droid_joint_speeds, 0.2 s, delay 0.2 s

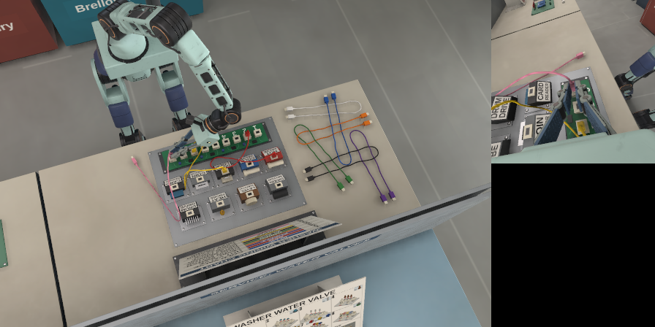R joints -27 47 5 103 -47 70 -25, 449 43 73, -1 -75 -66, -100 2 0, 11. Torso joints 389. Base. Camera 1106 17 1550, -33 16 -93, 34 94 3

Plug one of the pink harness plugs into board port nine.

[0.00, 0.02, 0.00, -0.04, 0.00, 0.01, -0.01, 1.00, 0.000, 0.000, 0.000, 0.00]
